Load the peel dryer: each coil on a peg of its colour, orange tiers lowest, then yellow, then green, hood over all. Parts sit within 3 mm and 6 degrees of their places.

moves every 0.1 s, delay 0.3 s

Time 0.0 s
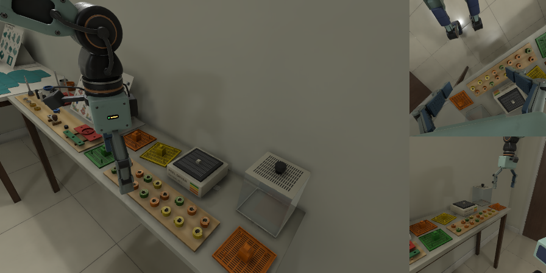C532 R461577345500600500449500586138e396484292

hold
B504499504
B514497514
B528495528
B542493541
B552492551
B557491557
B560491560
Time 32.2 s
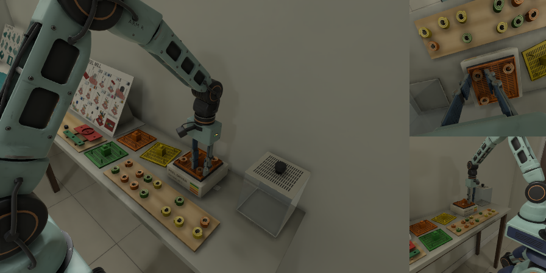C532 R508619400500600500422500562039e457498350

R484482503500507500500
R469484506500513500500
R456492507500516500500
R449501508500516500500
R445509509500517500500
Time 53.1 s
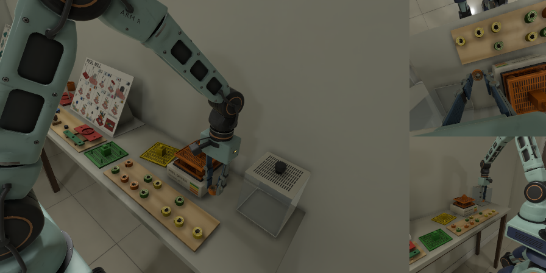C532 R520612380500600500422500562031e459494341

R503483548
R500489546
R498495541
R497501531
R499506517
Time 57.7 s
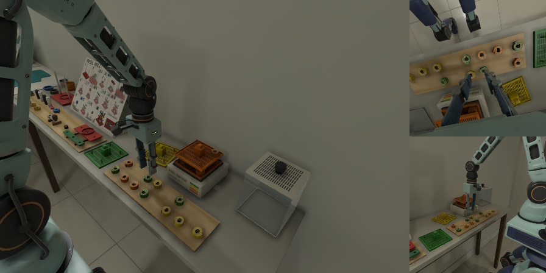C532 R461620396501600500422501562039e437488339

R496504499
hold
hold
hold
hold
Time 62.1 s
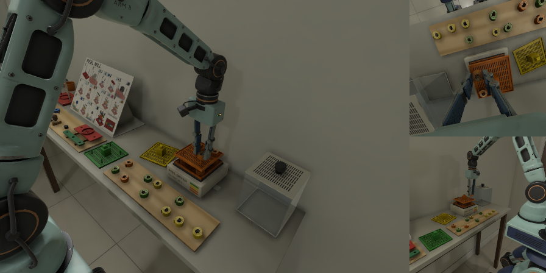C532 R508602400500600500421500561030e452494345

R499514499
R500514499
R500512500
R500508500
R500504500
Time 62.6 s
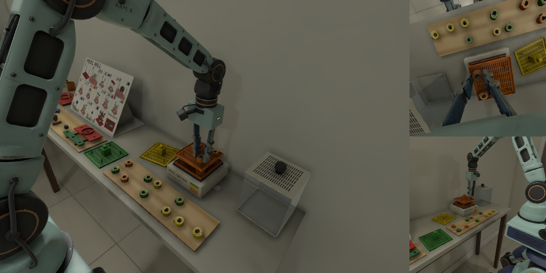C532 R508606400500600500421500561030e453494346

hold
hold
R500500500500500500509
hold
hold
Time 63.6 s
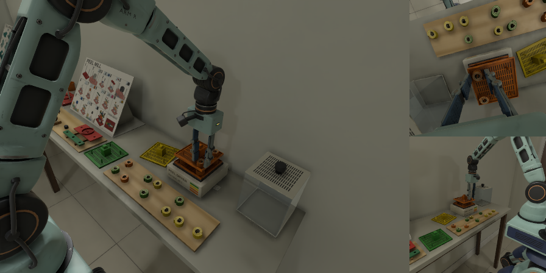C532 R508609400500600500421500561039e454495347

R480484501
R466493501
R457503501
R451511502
R452515502
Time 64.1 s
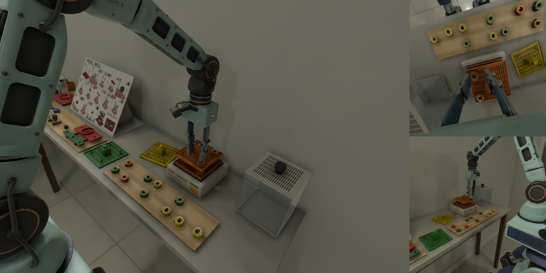C532 R502603400500600501421500562039e450492344

R451518501
R453519501
R454520501
R453521501
R454522501
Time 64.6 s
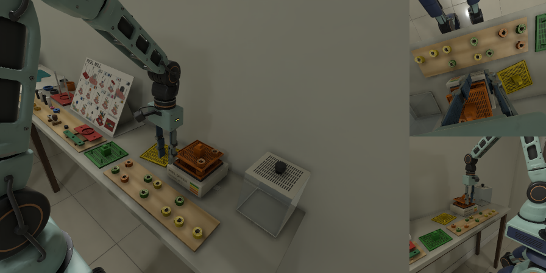C532 R476610401501600500421500561039e441488340

R455522501500501500500
R457522501
R461522501
R473517500500500501500
R482512500
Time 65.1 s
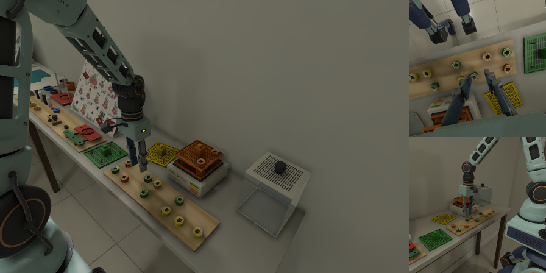C532 R451622401501600500422501562039e435488342

R492506500
hold
hold
hold
R500500500
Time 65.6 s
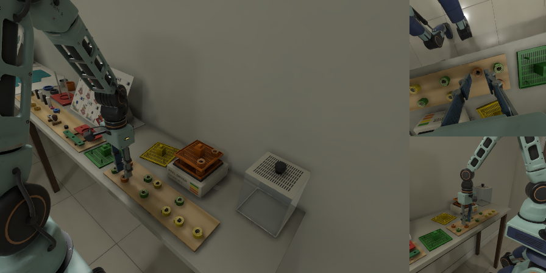C532 R440629401500600500422500562039e431490347

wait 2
R500504500
R500509500
R500512500
R500511499
R500507499
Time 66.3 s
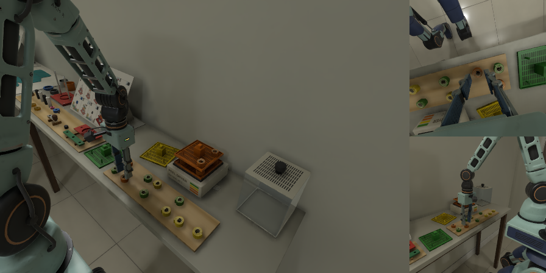C532 R440630401500600500422500562039e431491347

R500504500
R500502500
hold
R500500500500500500489
hold
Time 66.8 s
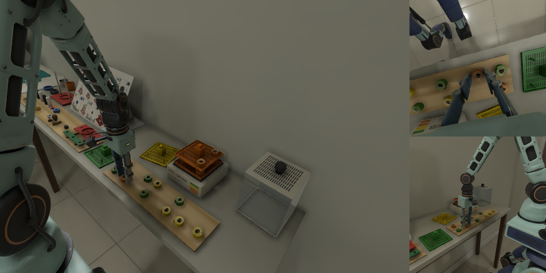C532 R440634401500600500422500562039e432492351

hold
hold
hold
hold
R500493500
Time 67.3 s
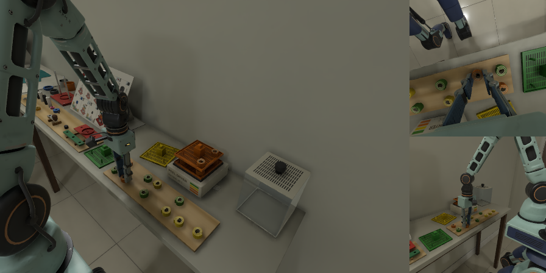C532 R440634401500600500422500562029e432493351

R502485501
R511476503
R521470505
R529468507
R534469508
R538470509
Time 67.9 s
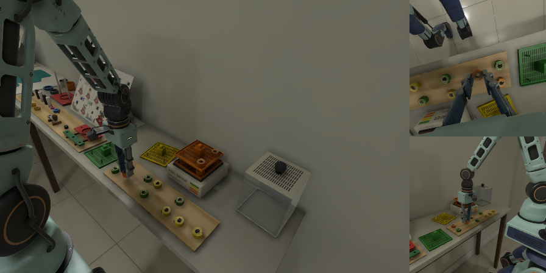C532 R444626402500600500422500562029e432490347

R541471509
R542474510
R541477510
R543480510
R545482510
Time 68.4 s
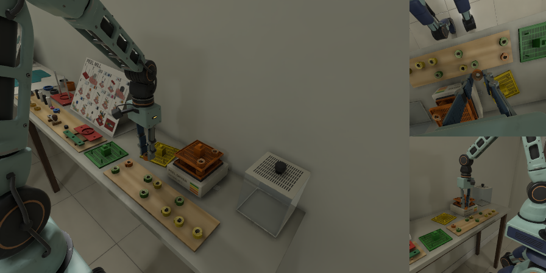C532 R463609406500600500422500562029e436488341

R543488509
R538495508
R527502506
R515506503
R506505501
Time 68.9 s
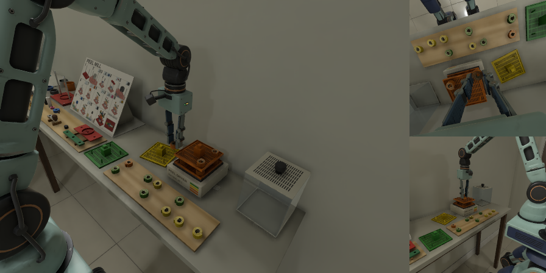C532 R486600412500600500422500562029e444491345

hold
hold
hold
hold
R500505500
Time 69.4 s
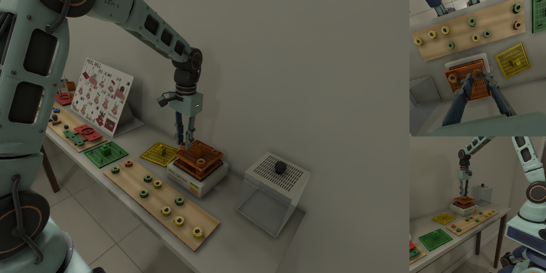C532 R492602413500600500422500562029e448494349

R500510499
R500514499
R500514500
R500512500
R499509500
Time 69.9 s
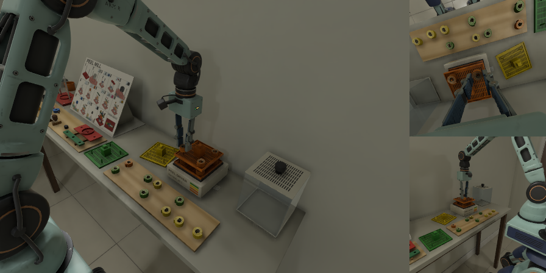C532 R492606413500600500422500562029e448494350

hold
R500501500
hold
hold
hold
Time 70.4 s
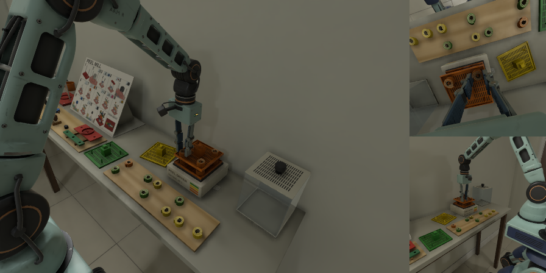C532 R492610413500600500422500562029e449495351

R500500500500500500509
hold
hold
hold
R500499500
R499493500
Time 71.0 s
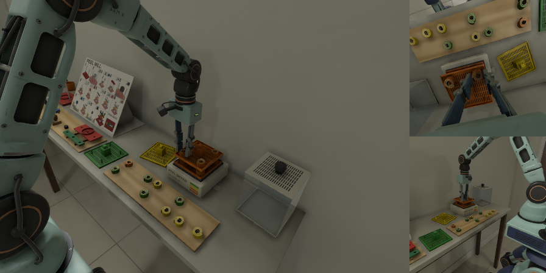C532 R492610413500600500422500562037e449495351

R497486501
R486484503
R473486505
R461492507
R454499508
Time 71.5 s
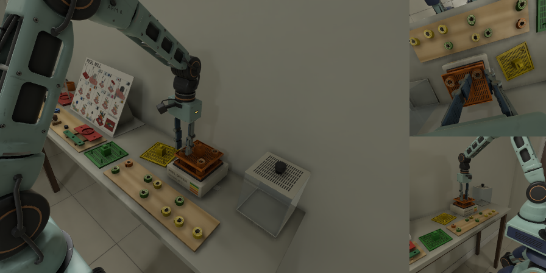C532 R491606413500600500422500562038e447494349

R451508508
R452513508
R454519508
R457523507
R459528506
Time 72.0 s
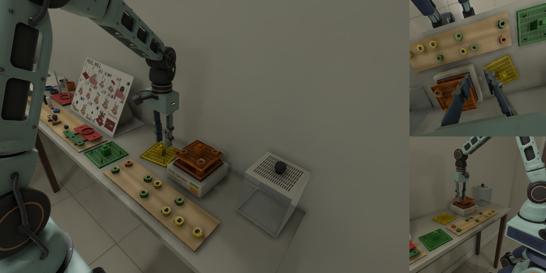C532 R469605417501600500422500562038e438491347

R461530506
R465531505
R471529504
R480523503
R489516502
